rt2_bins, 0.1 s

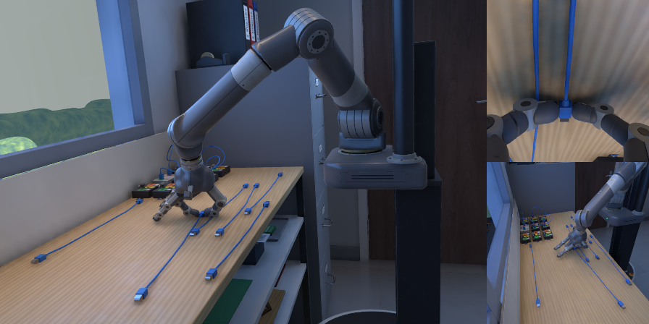R 506 297 6, 11 -33 -94, 98 18 5, 13, tips 0 -22 158, 30 125 157, 0 14 161, -30 123 159. Base. Camera -11 1330 378, 33 -92 -19, -94 -32 -9

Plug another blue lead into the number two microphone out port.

0 128 128 128 128 128 128 255 128 135 124 128 125 130 128 118 121 128 126 130 128 128 128
